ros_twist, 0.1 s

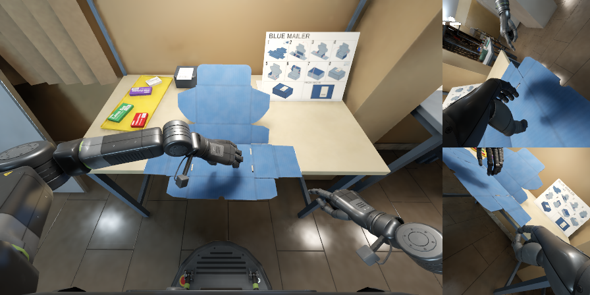R 268 -330 792, 16 6 -99, 93 32 17, 0, tips 33 78 95, 29 110 121, 5 41 64, -10 38 59, -22 37 54. L 412 -12 834, 33 -9 -94, 10 99 -6, 54, tips 15 -12 124, 21 -81 125, 4 -81 125, -12 -82 122, -27 -84 109. Base. Head 0 49. Camera 105 -1 1335, 60 0 -80, 0 -100 0

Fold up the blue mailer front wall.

right_twist: {linear: {x: -0.039, y: 0.190, z: -0.094}, angular: {x: 0.26, y: -0.58, z: 0.14}}
right_gripper: {position: 0.000}
right_thumb: {thumb_x: 0.000, thumb_y: 0.000, thumb_z: 0.000}
right_index: {index_x: 0.000, index_y: 0.000, index_z: 0.000}
right_middle: {middle_x: 0.000, middle_y: 0.000, middle_z: 0.000}
right_ring: {ring_x: 0.000, ring_y: 0.000, ring_z: 0.000}
right_little: {little_x: 0.000, little_y: 0.000, little_z: 0.000}
left_twist: {linear: {x: 0.154, y: 0.094, z: -0.013}, angular: {x: 0.20, y: 0.76, z: 0.25}}
left_gripper: {position: 0.054}
left_thumb: {thumb_x: 0.000, thumb_y: 0.000, thumb_z: 0.000}
left_index: {index_x: 0.000, index_y: 0.000, index_z: 0.000}
left_middle: {middle_x: 0.000, middle_y: 0.000, middle_z: 0.000}
left_ring: {ring_x: 0.000, ring_y: 0.000, ring_z: 0.000}
left_little: {little_x: 0.000, little_y: 0.000, little_z: 0.000}
cmd_vel: {linear: {x: 0.000, y: 0.000}, angular: {z: 0.00}}
head: {pan: 0.00, tilt: 0.00}
